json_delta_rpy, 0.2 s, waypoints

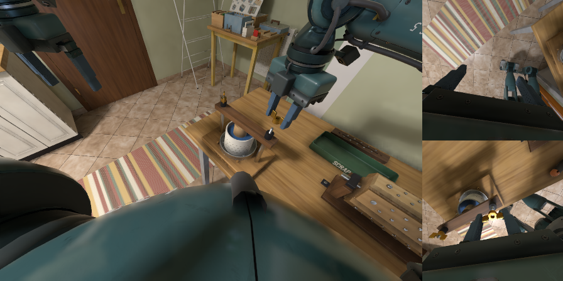R 390 -99 240, -1 -1 -100, -81 -58 2, 43. L 350 396 301, 0 0 -100, 0 -100 0, 110. Base. Camera 103 14 477, 61 12 -79, 19 -98 0

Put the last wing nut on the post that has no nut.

{"right": {"position": {"x": -1.8, "y": 1.8, "z": -8.2}, "grip": 0.34}, "base": {"forward": 0.1, "left": 0.0, "turn_left": 0.0}}
